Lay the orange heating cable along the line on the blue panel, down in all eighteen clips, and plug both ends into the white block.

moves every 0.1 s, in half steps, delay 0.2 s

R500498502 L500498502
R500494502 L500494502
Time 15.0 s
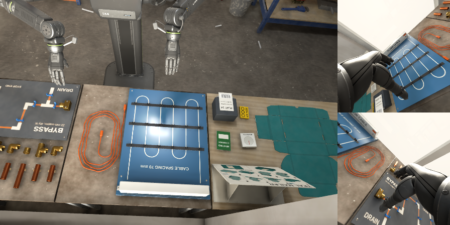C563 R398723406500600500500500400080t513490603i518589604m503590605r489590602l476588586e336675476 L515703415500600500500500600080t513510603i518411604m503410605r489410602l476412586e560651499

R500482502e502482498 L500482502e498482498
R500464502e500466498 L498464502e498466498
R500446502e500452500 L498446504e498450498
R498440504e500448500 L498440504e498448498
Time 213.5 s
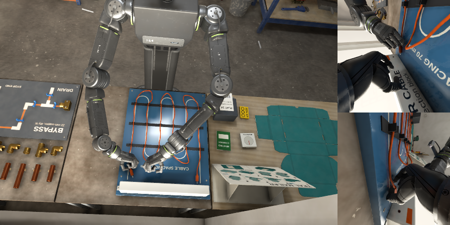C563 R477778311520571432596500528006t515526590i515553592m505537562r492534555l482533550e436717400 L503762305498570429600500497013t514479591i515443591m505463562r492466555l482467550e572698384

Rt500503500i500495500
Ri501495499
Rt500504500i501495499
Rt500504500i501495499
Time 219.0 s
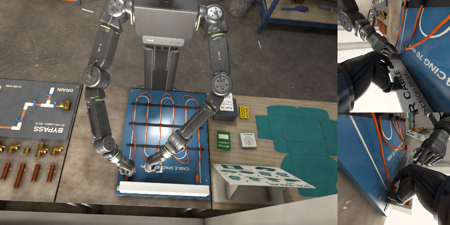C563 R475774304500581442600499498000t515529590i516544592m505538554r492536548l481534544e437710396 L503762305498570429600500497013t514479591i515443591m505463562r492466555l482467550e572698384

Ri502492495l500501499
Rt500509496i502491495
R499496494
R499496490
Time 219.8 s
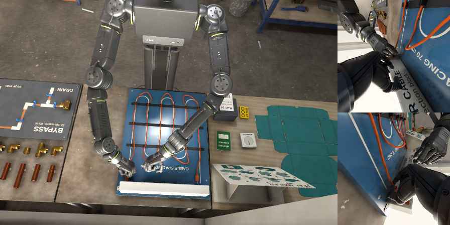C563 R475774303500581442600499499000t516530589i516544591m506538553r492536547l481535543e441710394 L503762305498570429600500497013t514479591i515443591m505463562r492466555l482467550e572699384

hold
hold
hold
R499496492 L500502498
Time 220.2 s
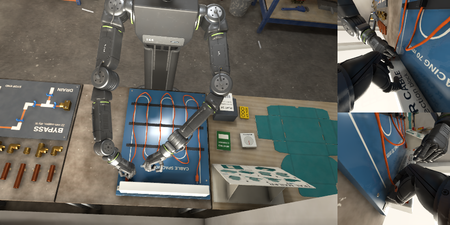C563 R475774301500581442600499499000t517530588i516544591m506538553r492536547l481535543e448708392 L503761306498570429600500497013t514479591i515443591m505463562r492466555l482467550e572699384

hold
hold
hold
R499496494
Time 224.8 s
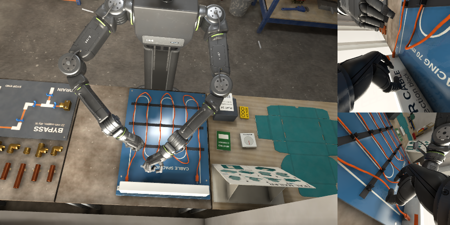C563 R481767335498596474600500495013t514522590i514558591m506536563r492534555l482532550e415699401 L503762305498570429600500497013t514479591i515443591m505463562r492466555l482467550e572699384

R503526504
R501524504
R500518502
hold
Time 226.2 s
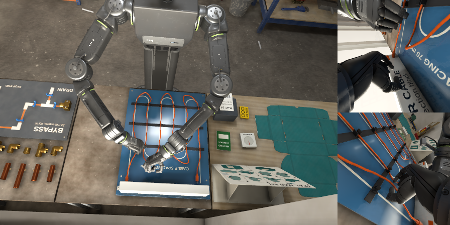C563 R482774335499598479600501497005t514526590i515553592m506536563r492534555l482532550e420704400 L503762305498570429600500497013t514479591i515443591m505463562r492466555l482467550e572699384

Rt500503500i500495500
Rt500503500i500495500
Rt500504500i500495499
Rt500504500i501495499
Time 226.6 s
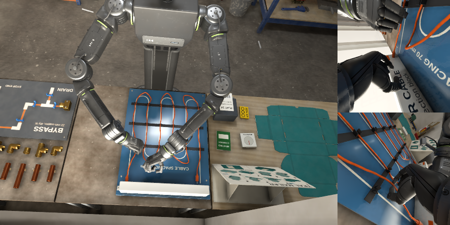C563 R482774335499598479600501497000t514528590i516546592m506536563r492534555l482532550e420704400 L503762305498570429600500497013t514479591i515443591m505463562r492466555l482467550e572699384

Rt500505500
Rt500505499i501495498
Rt501503498i501496498
Rt501507496i501493495m500500498r500500498l500501498
Rt501510494i502490493m500500497l500500498
Ri502490493r500500497l501500498
Rm500500497l501500498
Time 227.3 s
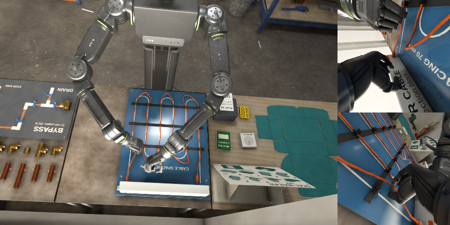C563 R482774335499598479600501497000t514530591i516544593m506536562r492534554l482533549e420704400 L503762305498570429600500497013t514479591i515443591m505463562r492466555l482467550e572699384

Rm500500497r500500498
Rr500500498l500500498
Rm500500497r500500498l500500498
Rr500500498
R494498503m500500497r500500498l500500498
R482496500r500500498
R470498500m500500498l500501498
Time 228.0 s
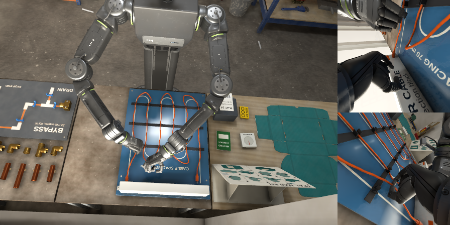C563 R482774335499598479600501497000t515530591i516544592m506536556r492534550l483533545e420704400 L503762305498570429600500497013t514479591i515443591m505463562r492466555l482467550e572699384

R464502499m500501498r499501499
R470508500
R482514500498500500500r500501499l500501499
R492518501494500501500r500501499
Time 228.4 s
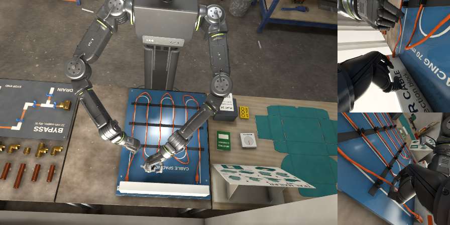C563 R478774335499598479600501497000t515530591i516544592m506537554r492534548l482534543e418704401 L503762305498570429600500497013t514479591i515443591m505463562r492466555l482467550e572699384

R498520500490500501500
R500518502484500500500r500501499e495506507
R500510502478500501500e487504512
R501504504472500502500e482502515
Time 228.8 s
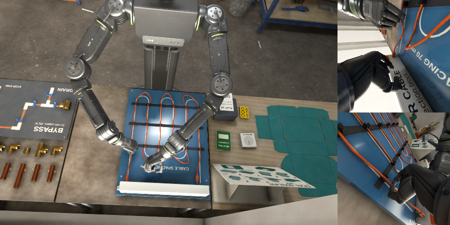C563 R475777334499597477600501497000t515530591i516544592m506537553r492535547l482535543e418706402 L503762305498570429600500497013t514479591i515443591m505463562r492466555l482467550e572699384

R501500504470500502500
R503500504470500500500
R503500504470500500500
R503500504470500500500t501508496i502492495
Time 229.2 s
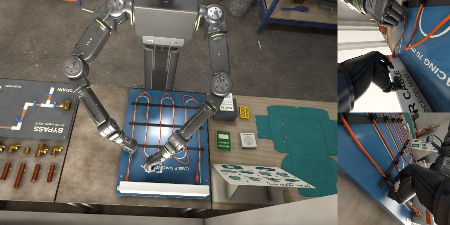C563 R475778334498593462600501497000t515530591i516544592m506537553r492536547l482535542e415706405 L503762305498570429600500497013t514479591i515443591m505463562r492466555l482467550e572699384

R503500504470500502500t501509496
R504500503470500502500t501510495i502491494
R505500505470500502500i502490494
R505500505470500500500
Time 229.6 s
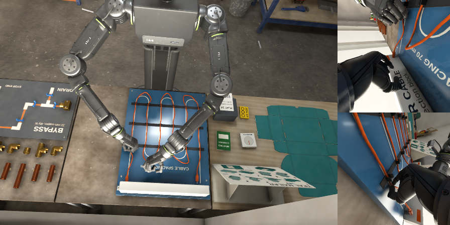C563 R475778334498584446600501496000t515530591i516544592m506537553r492536547l482535542e412706408 L503762305498570429600500497013t514479591i515443591m505463562r492466555l482467550e572699384

R505500505474500499500
R503500506480500501500
R503500504488500502500
R502500502494500501500t501509495i502491494
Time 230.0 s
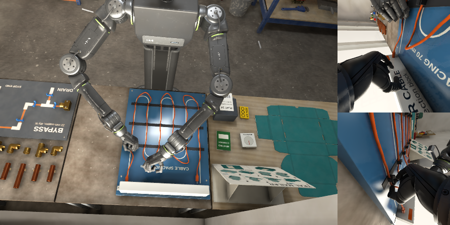C563 R476778334497573432600500496000t515530591i516544592m506537553r492536547l482535542e410711413 L503762305498570429600500497013t514479591i515443591m505463562r492466555l482467550e572699384

Rt500508496i501492495
Ri502493496
Rt500506498i501495497
Rt500506497i499494496m500500501r500500501l500500501
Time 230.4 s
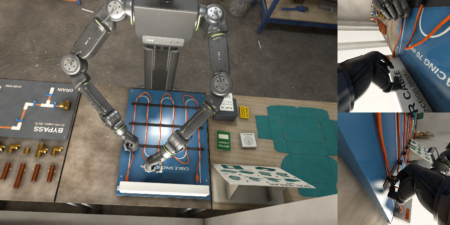C563 R476778334497570428600500497000t515530591i516544592m506537553r492536547l482535542e410714415 L503762305498570429600500497013t514479591i515443591m505463562r492466555l482467550e572699384

R499506504t499508497i497494496
Rt500508496i500492495r499501500
Rt501507497i501493496m500501499
Rt501506497
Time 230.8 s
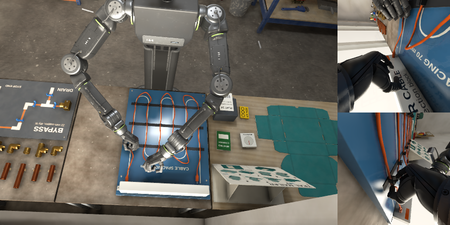C563 R476778334497570428600500497000t515530591i516544592m506537553r492535548l482535543e410714415 L503762305498570429600500497013t514479591i515443591m505463562r492466555l482467550e572699385

Rt501505498i501495497m499500500
Rt500500499i500502499m500500503r501498502l501499502
Rt500494499i499510499m500497506r501497504l501499505
Rt500491500i499513500m500499508r500498507l501498506
Rt500491501i498513500r500499506
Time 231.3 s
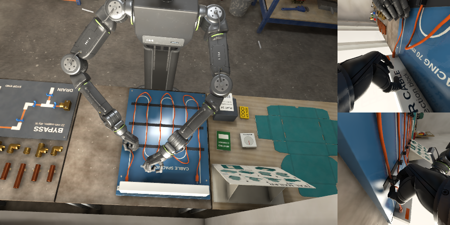C563 R476778334497570428600500497000t514530590i516545592m505538554r492535548l482534544e410714415 L503762305498570429600500497013t514479591i515443591m505463562r492466555l482467550e572699384

Rt500495501i499506500m500501504
Rl500500501
hold
R502494502
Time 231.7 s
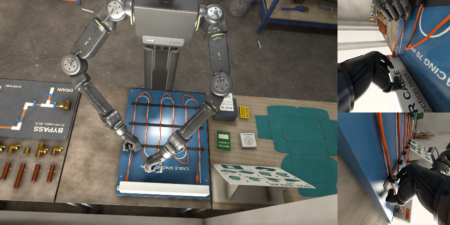C563 R476778334497570428600500497013t514521591i514558592m506537562r492533555l482533550e410714415 L503762305498570429600500497013t514479591i515443591m505463562r492466555l482467550e572699384

R502488500
R502478498
R501468496
R502458498
R502448500
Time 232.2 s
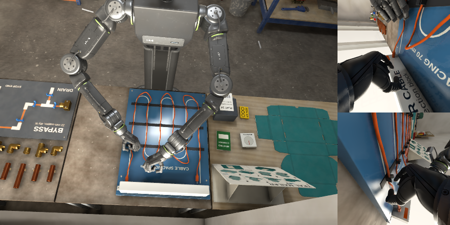C563 R476776333497570428600500497013t514521591i514558592m506537562r492533555l482533550e410713415 L503762305498570429600500497013t514479591i515443591m505463562r492466555l482467550e572699384

R501438496 L513490506
R498428486 L541478507
R499428474 L572468509
R503434465 L600466511
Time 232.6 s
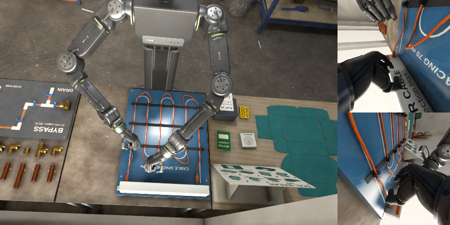C563 R476767332497570428600500496013t514521591i514558592m506537562r492533555l482533550e407710415 L504761305498570429600500497013t514479591i515443591m505463562r492466555l482467550e572698384

R514452456 L617470513500502500500
R532472451502500500500 L625478514e598504537
R556484448 L623484514
R580482447 L613484513
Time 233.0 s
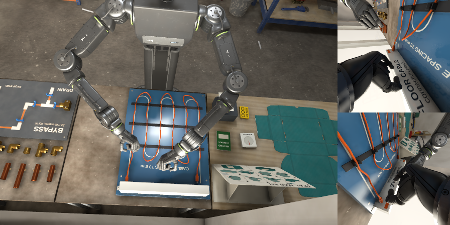C563 R477757325497570428600500497013t514521591i514558592m506537562r492533555l482533550e407704411 L521756306498570429600500497013t514479591i515443591m505463562r492466555l482467550e587696387

R598476451 L598480511
R611470457 L580480512
R616470460 L566478511
R618470464500500500500 L556480509
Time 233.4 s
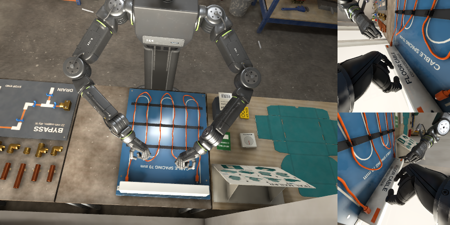C563 R490753316497571429600500497013t514521591i514558592m506537562r492533555l482533550e418704401 L541753308497570429600500496013t514479591i515443591m505463562r492466555l482467550e602697395

R619472468e609486455 L548482510502500500500
R617474470 L541484509
R611478473 L535484507
R600480479 L529486506e513492508
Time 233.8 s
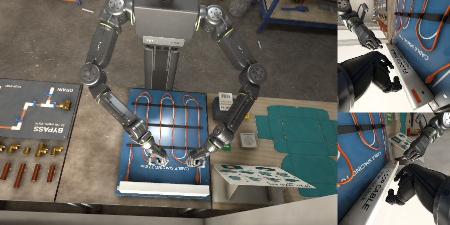C563 R511749309497571430600501497013t514521591i514558592m506537562r492533555l482533550e436703392 L551750309497571429600500496013t514479591i515443591m505463562r492466555l482467550e609697399

R580482483 L521488507
R561486488 L515490506
R539490493 L509492505
hold
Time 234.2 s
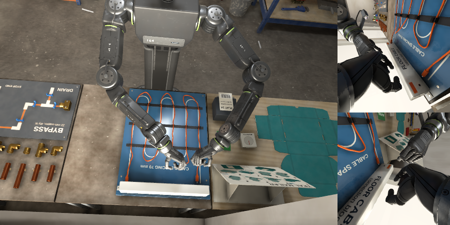C563 R528746304497571430600501497013t514521591i514558592m506537562r492533555l482533550e454700388 L556748310497571430600500496013t514479591i515443591m505463562r492466555l482467550e612695402

hold
R501498504
R499498504
hold
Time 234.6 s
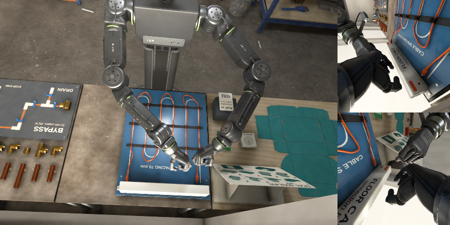C563 R532745303497571429600501497013t514521591i514558592m506537562r492533555l482533550e460699388 L557748310497571430600500496013t514479591i515443591m505463562r492466555l482467550e613695402

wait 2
R495498505 L496498501
hold
R495498505
L496498503
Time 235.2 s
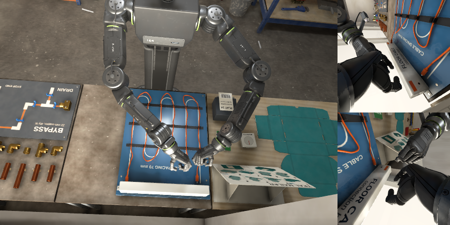C563 R532745303497571429600500497013t514521591i514558592m506537562r492533555l482533550e461699388 L557748310497571430600500496013t514479591i515443591m505463562r492466555l482467550e613695402

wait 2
R499502504 L498502502
R499514504e504514499 L498514502e496518497
R499530504e504532499 L498532502e496536497
R497548504e504548499 L498548502e496552497
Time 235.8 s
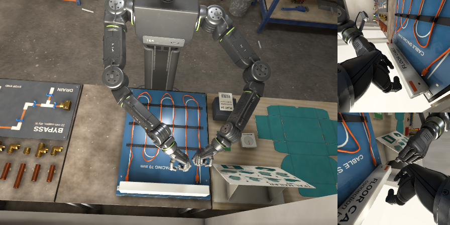C563 R532745303497571429600500497013t514521591i514558592m506537562r492533555l482533550e460699388 L557748310497571430600500496013t514479591i515443591m505463562r492466555l482467550e612695402

R497558504e508556503 L498558502e494560499
R497556504e508552503 L496554503e494556499
R499546504e506546501 L496548503e496550497
R497542504e504546499 L498542502e497548496
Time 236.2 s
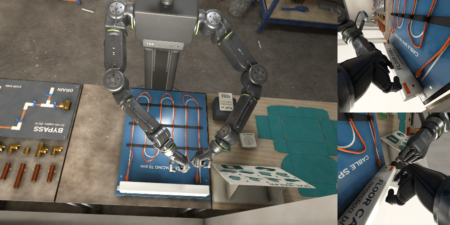C563 R532753303497571429600500497013t514521591i514558592m506537562r492533555l482533550e460706388 L557756310497571430600500496013t514479591i515443591m505463562r492466555l482467550e612702402

R497536504e502544498 L499536504e500544498
R497522504e500532498 L498520502e500532498
Le500516498
R499498504
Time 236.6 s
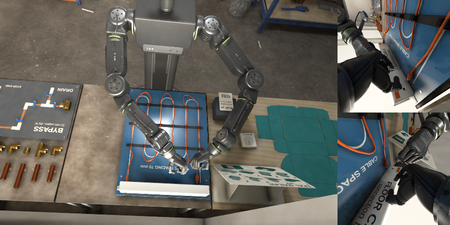C563 R531761303497571429600500497013t514521591i514558592m506537562r492533555l482533550e460715388 L557764310497571430600500496013t514479591i515443591m505463562r492466555l482467550e612711402

hold
hold
hold
L497516494500502500500
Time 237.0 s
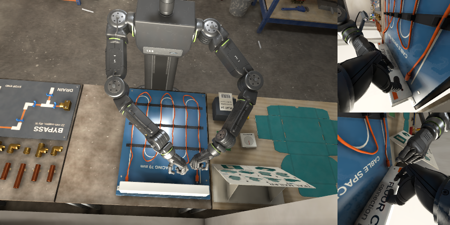C563 R531762303497571429600500497013t514521591i514558592m506537562r492533555l482533550e460717388 L557765310497571430600500496013t514479591i515443591m505463562r492466555l482467550e612712402

L498532486500504500500
L498544484
L500544486498504500500
L499536492
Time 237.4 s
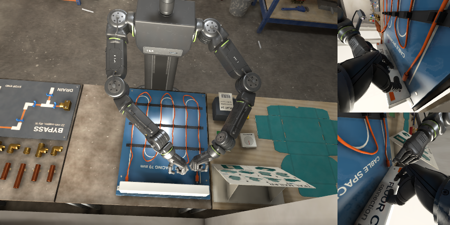C563 R531762303497571429600500497013t514521591i514558592m506537562r492533555l482533550e460717388 L557769308496571430600500495013t514479591i515443591m505463562r492466555l482467550e610715401

L498530498
L498526502
L498522502
L498516502
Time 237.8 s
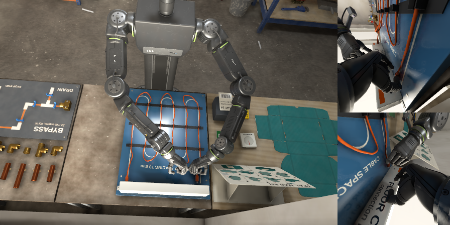C563 R532762303497571429600500497013t514521591i514558592m506537562r492533555l482533550e460717388 L557775306495571429600500493013t514479591i515443591m505463562r492466555l482467550e606720400

hold
hold
hold
L500500502500510498500
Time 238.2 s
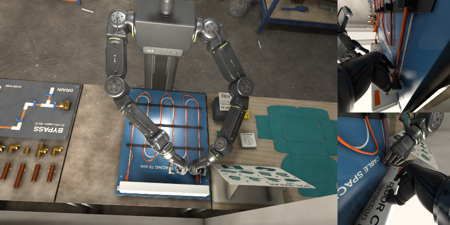C563 R531762303497571429600500497013t514521591i514558592m506537562r492533555l482533550e460717388 L557778306495570429600500493012t514479590i515443591m505463562r492466555l482467550e605722400

L503500504500520500500
L504500503500528500500
L505498505500530500500
L505498505500530500500i499500500
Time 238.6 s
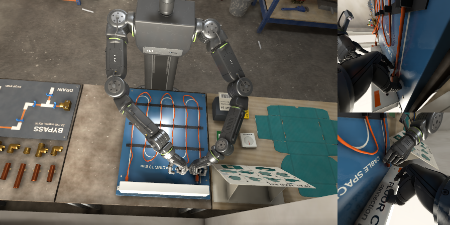C563 R531762303497571429600500497013t514521591i514558592m506537562r492533555l482533550e460717388 L557778306490571430599500486012t514478590i514443591m505463562r492466555l482467550e604723400

L503498504500528500500
hold
hold
L499498504
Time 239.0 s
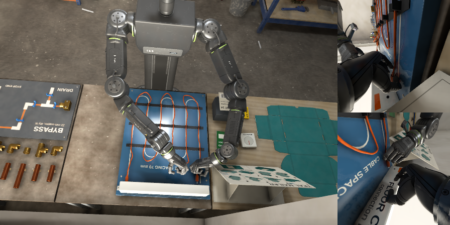C563 R532762303497571429600500497013t514521591i514558592m506537562r492533555l482533550e460717388 L558778307478570433595500469012t514478590i514442591m505463562r492466555l482467550e599724397

R499498504 Lt501501501i500501500
hold
Lt501498500i500503500
L498498502t501496500i501505500
hold
Lt501496500i501505500
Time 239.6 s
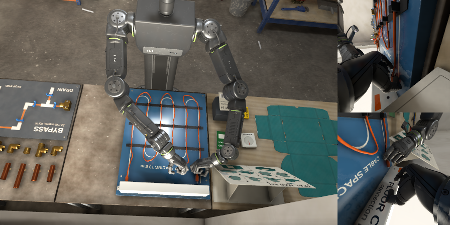C563 R532762303497571429600500497013t514521591i514558592m506537562r492533555l482533550e460717388 L558778307477571433595500468011t514478591i514444591m505463562r492466555l482467550e598724397

Li500505500
Li500505500
Lt500498500i500505500
Lt500498500i501505500
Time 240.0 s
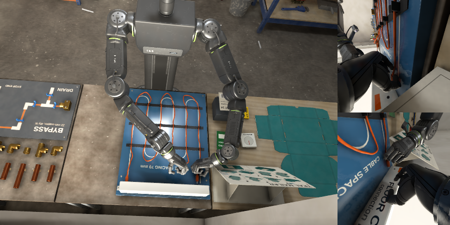C563 R532763303497571429600500497013t514521591i514558592m506537562r492533555l482533550e460717388 L558778307477571433595500468005t514474591i515449592m506463562r492466555l482467550e598724397

Lt500497500i501505500
Lt500496500i501505500
Lt500496500i500505499
Lt500501500i500505499
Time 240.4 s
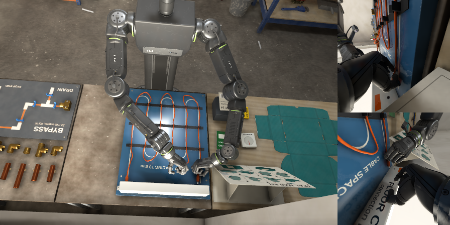C563 R531762303497571429600500497013t514521591i514558592m506537562r492533555l482533550e460717388 L558778307477571433595500468000t514472591i516454592m506463562r492466555l482467550e598724397

Lt500497498i500503498
Lt501493496i501506496m500500498r500500498l501500499
Lt501489495i502509494m500500497l501500498
Lr500500497
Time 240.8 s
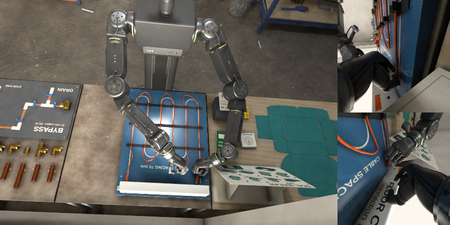C563 R531762303497571429600500497013t514521591i514558592m506537562r492533555l482533550e460717388 L558778307477571433595500468000t514472591i516456592m506463562r492466555l482467550e598724397

Lm500500497l501500498
Lm500500497r500500498l500500498
Lr500500498
hold
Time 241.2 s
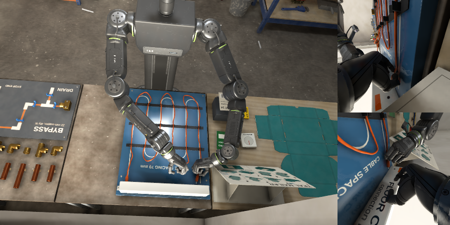C563 R532762303497571429600500497013t514521591i514558592m506537562r492533555l482533550e460717388 L558778307477571433595500468000t514471591i516456592m506463558r492466552l483467547e598724397

Lm500500497r500500498l500500498
hold
L498498502r500500498
L500488502500498498500
L502476500500494498500m500499499r499499498l500499499e514484500
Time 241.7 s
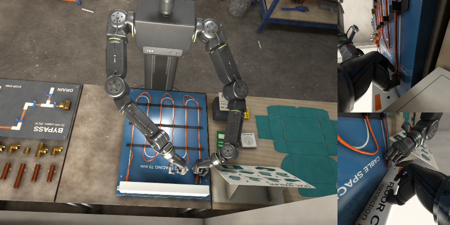C563 R531762303497571429600500497013t514521591i514558592m506537562r492533555l482533550e460717388 L558778307477571433595500468000t514471591i516456592m506463554r492466550l482467545e598724397

L504470497500486500500t501491496i502508495e521482505
L505474495500476500500t501494497i501506497m500499499e525482509
L505484493500470500500t501495497i501505497r500499500l500499499
L507490493498468500500m500500501l500499500
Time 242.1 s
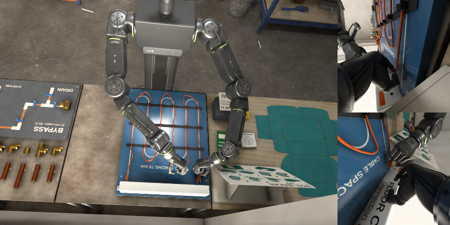C563 R532763303497571429600500497013t514521591i514558592m506537562r492533555l482533550e460717388 L558774306481571432596500473000t514471591i516456592m506462553r491466548l482466544e601722397

L507492491498470500500
L505494493498474500500
L502496498500482500500
L500496500
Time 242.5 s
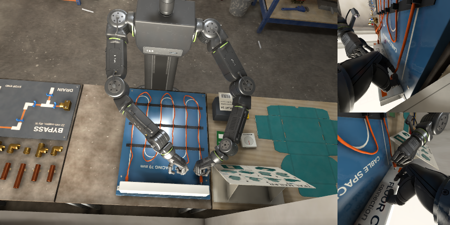C563 R532763303497571429600500497013t514521591i514558592m506537562r492533555l482533550e460717388 L560773304494571429600500491000t515470591i516456592m506462554r492465548l482465544e605720399

L498498502
hold
hold
L498500502508502499500
L496500501516502500500
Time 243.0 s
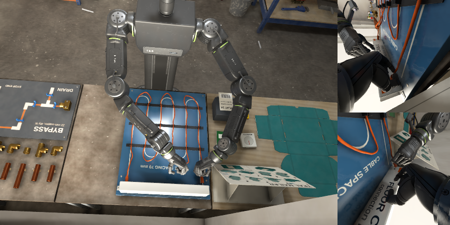C563 R532763303497571429600500497013t514521591i514558592m506537562r492533555l482533550e460717388 L561773304498571429600500497000t515470591i516456592m506462554r492465548l482465544e606719400

L496500499518502500500
L496500497516500500500
L496500497
L497498494
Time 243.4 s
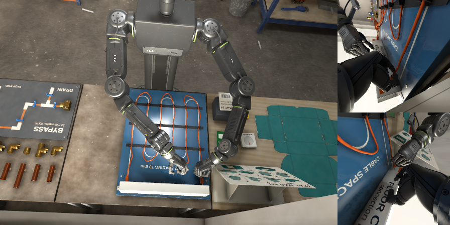C563 R532763303497571429600500497013t514521591i514558592m506537562r492533555l482533550e460717388 L561774303497576435600500496000t515470591i516456592m506462554r492465548l482465544e604718398

L497498492
L499496490
Lt500494498
Li501506497
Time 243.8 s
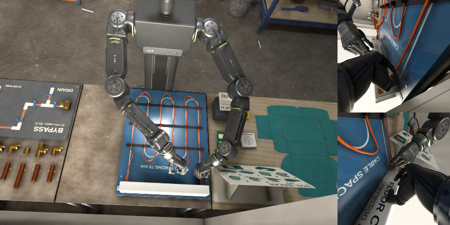C563 R532762303497571429600500497013t514521591i514558592m506537562r492533555l482533550e460717388 L560774302497578438600500496000t515470590i516456592m506462554r492465548l482465544e601718396

Lt500493498m500500499
Lt501492497i502507496r500499499l500500499
Lt501491496i502508495
Lt501490496i502509495
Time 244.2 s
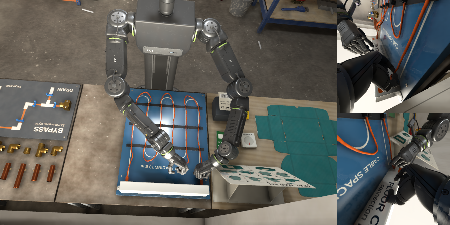C563 R532762303497571429600500497013t514521591i514558592m506537562r492533555l482533550e460717388 L561774302497578438600500496000t515470590i516456592m506462554r492465548l482465544e600718395

L497498494
L496496488i502509495
L496496484
L498496482
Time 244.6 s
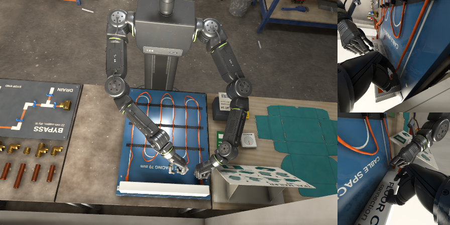C563 R532762304497571429600500497013t514521591i514558592m506537562r492533555l482533550e460717388 L560774301497578438600500496000t515470590i516456591m506462553r492464547l481465543e600718395

L500496482
L499496480
hold
hold
